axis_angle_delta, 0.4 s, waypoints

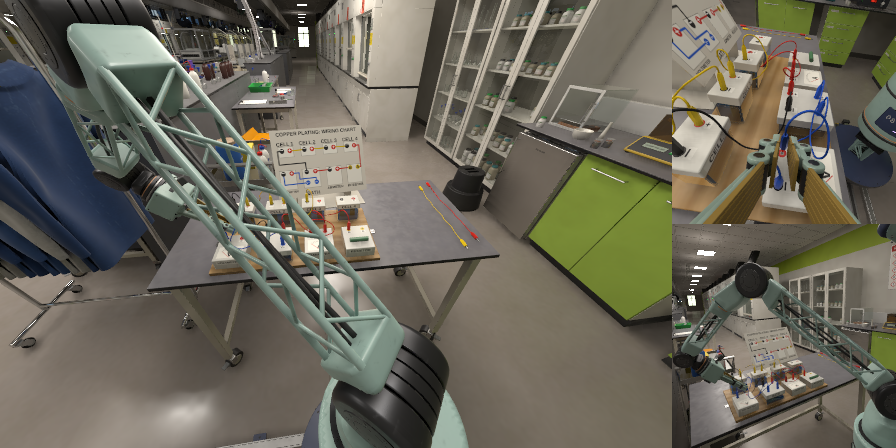R 715 -136 120, -51 -51 -69, -70 71 0, 12. Base. Camera 31 141 645, 46 -62 -63, -80 -60 0

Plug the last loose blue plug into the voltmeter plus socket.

position: 0.0 0.0 -1.6; rotation: -0.70 -0.72 -0.02 0.5; gripper: 0.0
base: 0.0 0.0 0.0
